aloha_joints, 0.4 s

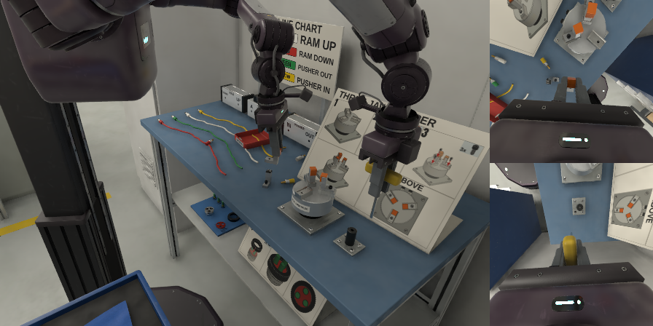R joints 112 25 -138 80 -55 25 -157, 573 -217 216, 0 0 -100, 85 53 0, 17. L joints 82 27 -101 108 -72 -18 -39, 424 46 165, 15 -8 -99, -46 -89 0, 15. Torso joints 894. Base. Camera 270 -707 581, 8 85 -51, 100 -9 0
[1.440, 0.478, -1.756, 1.881, -1.262, -0.319, -0.679, 0.14, 1.950, 0.433, -2.405, 1.397, -0.957, 0.443, -2.735, 0.16, 0.894, 0.000, 0.000, 0.000]

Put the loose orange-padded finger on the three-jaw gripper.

[1.635, 0.118, -1.890, 1.559, -1.279, -0.087, 0.109, 0.00, 1.959, 0.433, -2.409, 1.404, -0.956, 0.447, -2.732, 0.00, 0.892, 0.000, 0.000, 0.000]
